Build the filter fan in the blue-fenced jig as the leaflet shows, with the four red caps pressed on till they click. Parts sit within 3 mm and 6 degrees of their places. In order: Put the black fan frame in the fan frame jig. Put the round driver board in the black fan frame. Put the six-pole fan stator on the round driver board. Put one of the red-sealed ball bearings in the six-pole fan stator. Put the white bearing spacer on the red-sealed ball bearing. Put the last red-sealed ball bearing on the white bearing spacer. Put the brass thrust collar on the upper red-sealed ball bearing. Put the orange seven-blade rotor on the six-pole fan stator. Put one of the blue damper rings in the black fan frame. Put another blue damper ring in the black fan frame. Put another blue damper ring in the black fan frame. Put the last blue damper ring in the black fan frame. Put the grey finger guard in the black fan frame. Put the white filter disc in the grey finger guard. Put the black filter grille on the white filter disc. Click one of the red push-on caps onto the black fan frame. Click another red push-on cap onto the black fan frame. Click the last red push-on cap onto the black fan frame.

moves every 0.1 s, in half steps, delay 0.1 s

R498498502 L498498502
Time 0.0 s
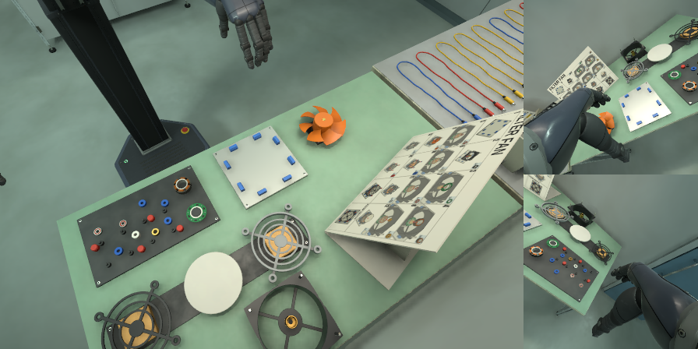C562 R377603311500600500558501419096t515488623i521606624m504606625r487607622l472604602e318615337 L486598379500600501441499581096t515512623i521394624m504394625r487393622l472396602e480610443

hold
Ri501500500r500489501l500498501
Ri502500500m501500500r500458494l502476507
Rm502500500r502436467l506446496
Rm502500500r503449447l507439468
Ri501500500r502476456l504462454
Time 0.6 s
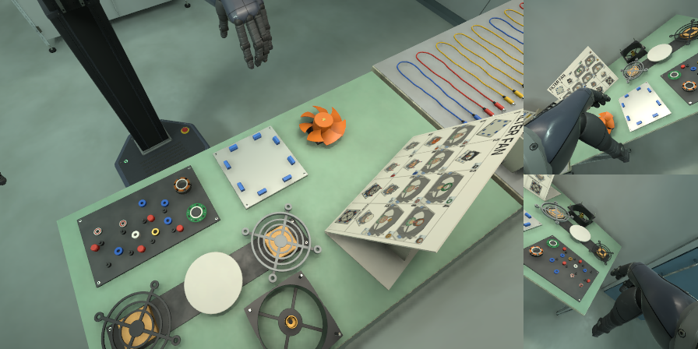C562 R377603311500600500558501419096t515488623i523605624m505606625r488563614l474578609e318615337 L486598379500600501441499581096t515512623i521394624m504394625r487393622l472396602e480610443

Rl502488463
Rl500500483
R500500502r500501495l501500494
Rr500500498 B502502500
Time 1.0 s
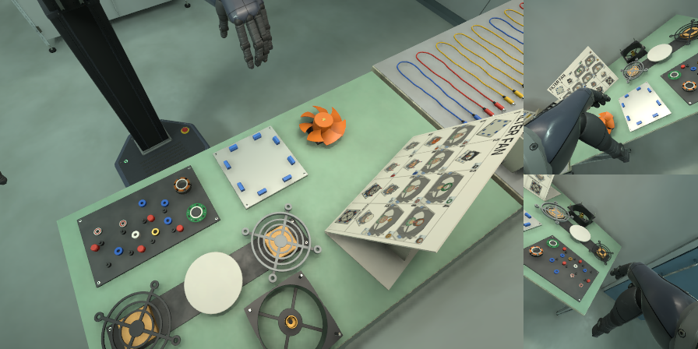C562 R377603311500600500558500419096t515488623i524605624m506606625r490539570l479539562e318615337 L486598379500600500441499581096t515512623i521394624m504394625r487393622l472396602e480610443

Rr500500498 B508507502
Rr500500499 B517514504
B525522505
L512506500 B531528506
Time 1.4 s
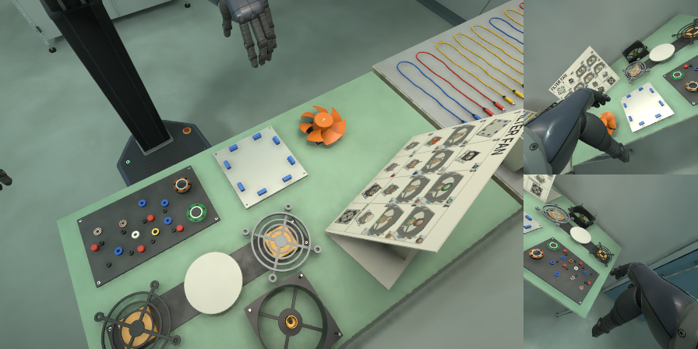C562 R381603310500600500559500419096t515488623i524605624m506606625r490540567l479539559e323615335 L489597379500600500441500581096t515512623i521394624m504394625r487393622l472396602e485610443

B537533508
B542537509
B546540510
B548542510
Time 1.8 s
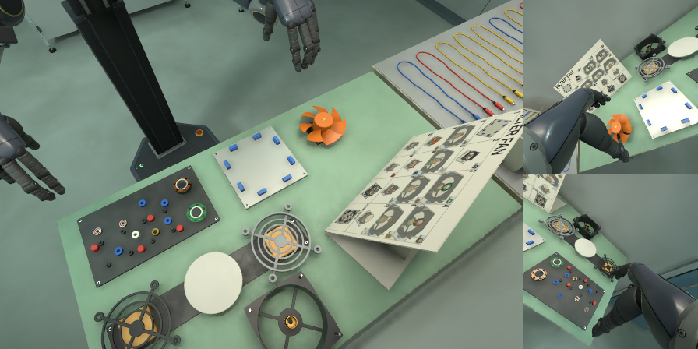C562 R407603306500600500561500421096t515488623i524605624m506606625r490540567l479539559e347615330 L514598377500600501439499579096t515512623i521394624m504394625r487393622l472396602e506610441

B548543511
B548543511
B546541510
B543538509
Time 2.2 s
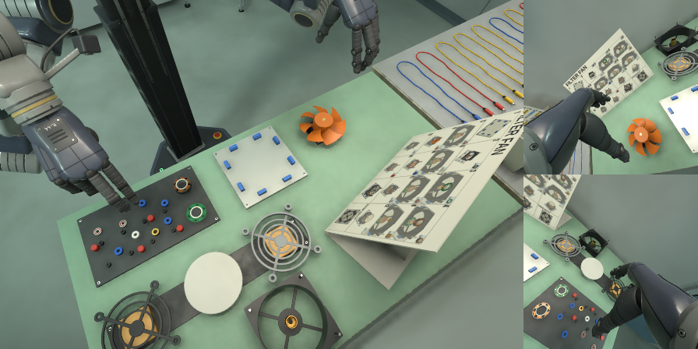C562 R440603301500600500563501423096t515488623i524605624m506606625r490540567l479539559e379615323 L544598376500600501437499577096t515512623i521394624m504394625r487393622l472396602e535610440

B538534508
B533529507
B526523505
B518516504
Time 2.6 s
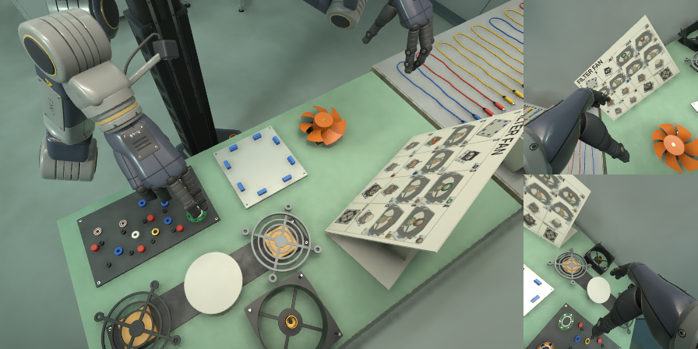C562 R464603299499600500565501424096t515488623i524605624m506606625r490540567l479539559e405615319 L567598376500600500435499576096t515512623i521394624m504394625r487393622l472396602e558610439

B510509502
hold
hold
hold
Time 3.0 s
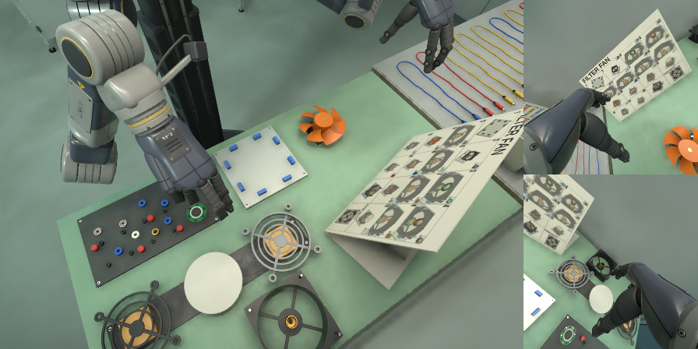C562 R474603298499600500566501425096t515488623i524605624m506606625r490540567l479539559e413615318 L577598376499600500434499575096t515512623i521394624m504394625r487393622l472396602e565610439

hold
hold
hold
hold
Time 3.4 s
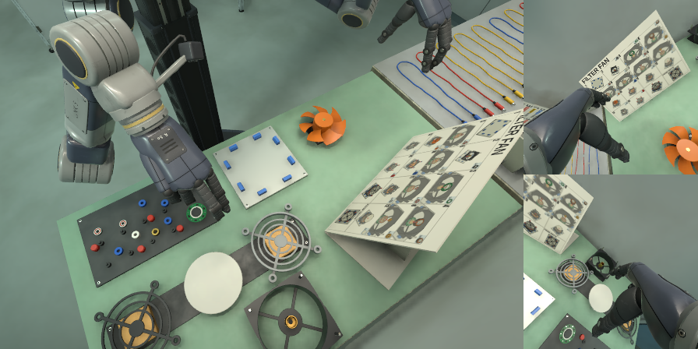C562 R473603298500600500566500425096t515488623i524605624m506606625r490540567l479539559e412615318 L576598376500600501434500575096t515512623i521394624m504394625r487393622l472396602e564610439

hold
hold
R498506502e502508500 L498506502e500508500
R500522502e502524500 L500522502e500524498
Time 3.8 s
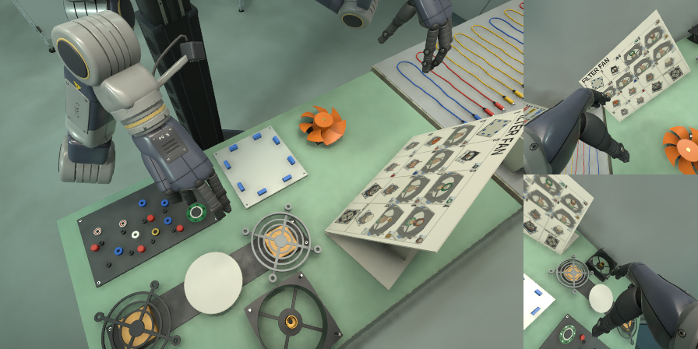C562 R474603298500600500566500425096t515488623i524605624m506606625r490540567l479539559e413615318 L576598376500600500434500575096t515512623i521394624m504394625r487393622l472396602e564610439

R500536502e502536500 L500536502e500538498
R500540500e500540500 L500542500e500542500
R498536502e500536498 L498536500e500536500
R498524502e502526498 L498522502e500524498
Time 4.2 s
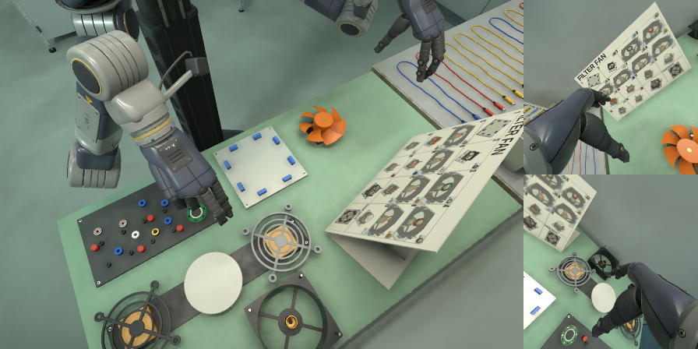C562 R474610298500600500566501425096t515488623i524605624m506606625r490540567l479539559e413622318 L576605376500600500434499575096t515512623i521394624m504394625r487393622l472396602e564617439

hold
hold
hold
hold
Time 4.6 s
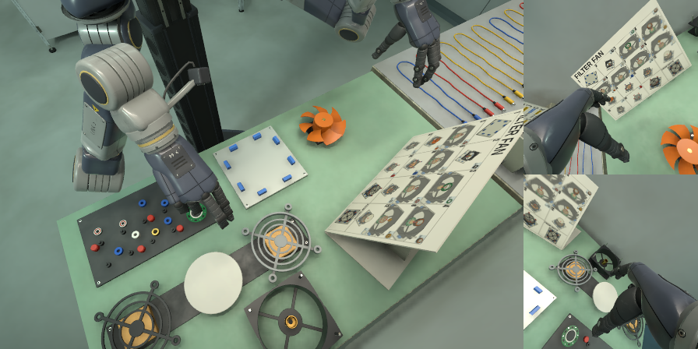C562 R474613298500600500566500425096t515488623i524605624m506606625r490540567l479539559e413625318 L576608376500600500434500575096t515512623i521394624m504394625r487393622l472396602e564620439

hold
R508494490t500506501i500490501m500493500e494484494
R522490474t500512501i500485501m500488500e488466486
R538492454500502500500t500512501i500486500m500488500e486450480
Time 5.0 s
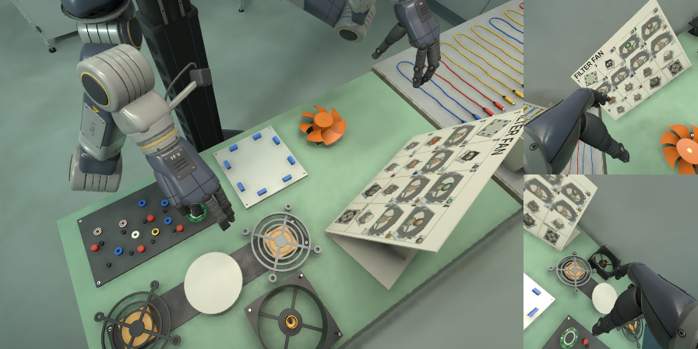C562 R475613297500600500566500425096t515489623i524603625m506605625r490540567l479539559e412624317 L576608376500600500434499575096t515512623i521394624m504394625r487393622l472396602e564620439

R552494438t500513500i500489500m500488500e492440478
R558494426t500512500i500488500m500488500e516448482
R562496422498504498500t500513500i500487500m500488500e540464488
R562498424t500513500i500489500m500488500e552466490
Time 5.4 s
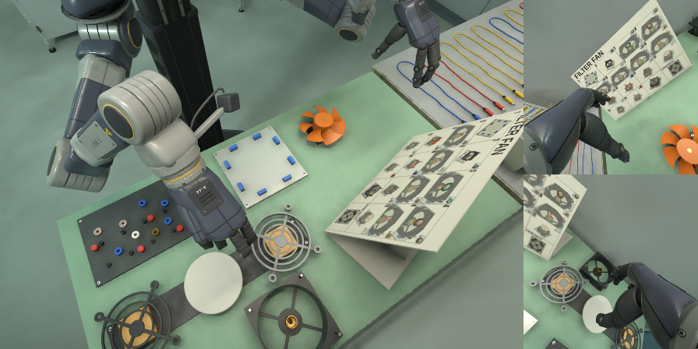C562 R487612281499600501565501424062t515507624i524582625m506586625r490540567l479539559e412612313 L576608376500600500434500575096t515512623i521394624m504394625r487393622l472396602e564620439

R560500430498504498500t500510500i500495500m500490500e552470494
R552504438t500503500i500498500m500495500e556480498
R546510444498502500500t500502500m500497500e556486502
R542518450498502500500i500498500r500500499
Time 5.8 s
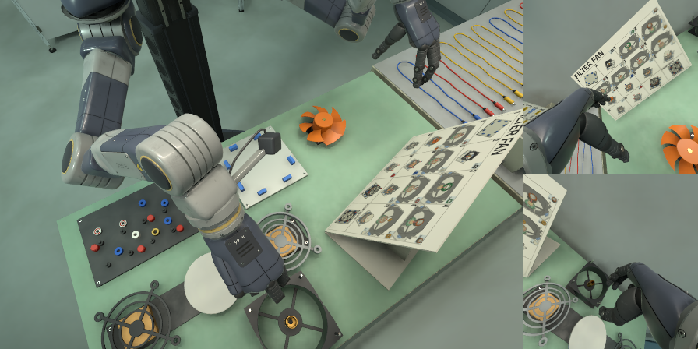C562 R500612266499600501563501422043t515517624i524575625m506576625r490540567l479539559e423606312 L576608376500600500434500575096t515512623i521394624m504394625r487393622l472396602e564620439

R540524454498502498500t500508499i500495499m500496499r500500497l500501498
R534532458498502498500t500502500i500499500m500499500r500500499l500501500
R530538464498502500500i500501500l500500501
R526544472498502500500t500497500
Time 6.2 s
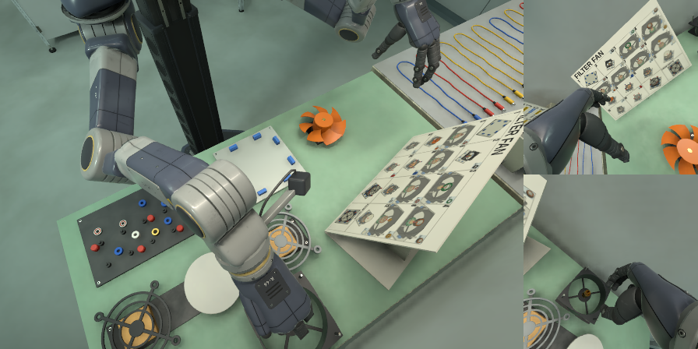C562 R507617256500600501561501421035t515522624i524572625m506573625r490540565l479539558e433603313 L576608376500600500434500575096t515512623i521394624m504394625r487393622l472396602e564620439

R522548476498502498500t500498500
R516556480498502498500i500501500
R514562484498502500500
R510564490
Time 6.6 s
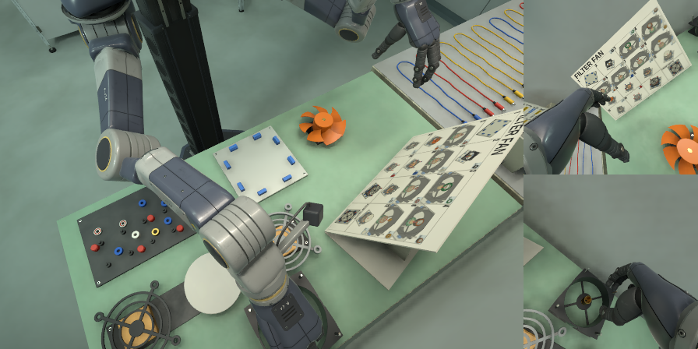C562 R513630249500600500560500420040t515519624i524574625m506574625r490540566l479539560e438605314 L576608376500600500434500575096t515512623i521394624m504394625r487393622l472396602e564620439

R506562494
R500552498500502498500
R498536500
R498516502e498502500
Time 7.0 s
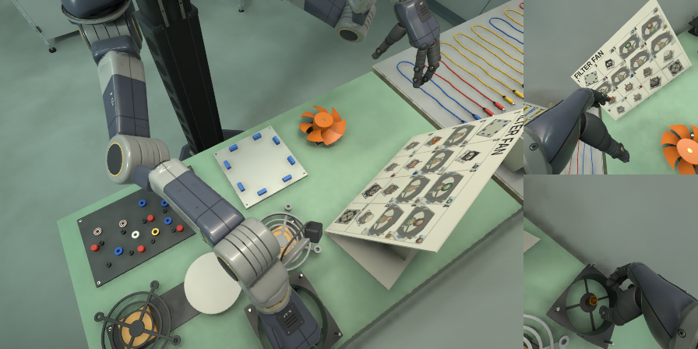C562 R514643248500600501559501419040t515519624i524574625m506574625r490540566l479539560e439611316 L576608376500600500434499575096t515512623i521394624m504394625r487393622l472396602e564620439

hold
R498498502
hold
hold
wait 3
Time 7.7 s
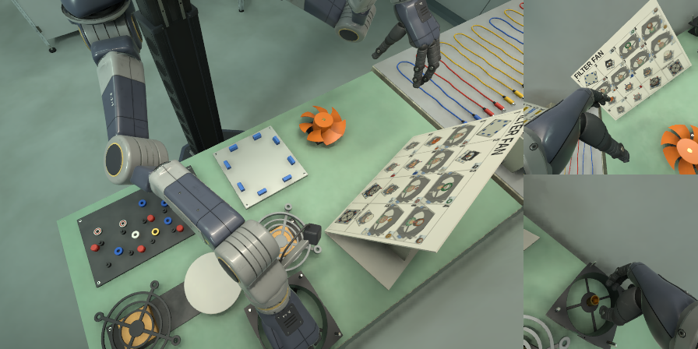C562 R515644248500600500559500419040t515519624i524574625m506574625r490540566l479539560e438612316 L576608376500600500434499575096t515512623i521394624m504394625r487393622l472396602e564620439

hold
hold
R496496504
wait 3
R500512502
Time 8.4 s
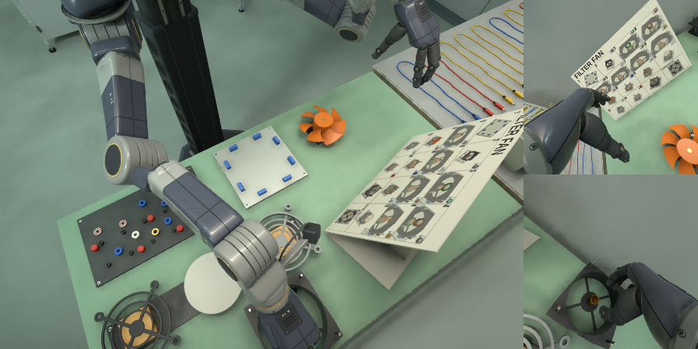C562 R514644248500600500559500419040t515519624i524574625m506574625r490540566l479539560e438612316 L576608376500600500434499575096t515512623i521394624m504394625r487393622l472396602e564620439

R500524502
R500540502
R502552500498500500500
R500554500
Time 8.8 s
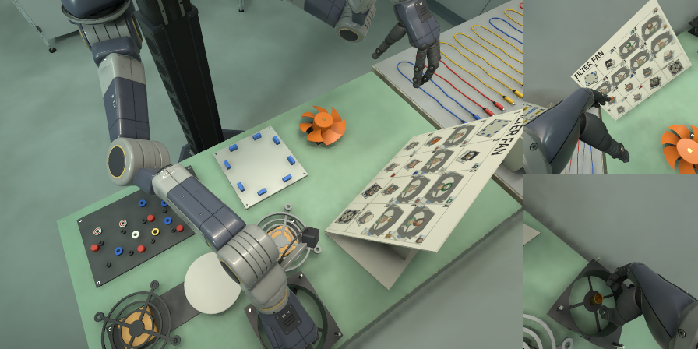C562 R515650248500600500559500419040t515519624i524574625m506574625r490540566l479539560e438614316 L576608376500600500434499575096t515512623i521394624m504394625r487393622l472396602e564620439

R498548502
R498536502
R498524502
R498514504
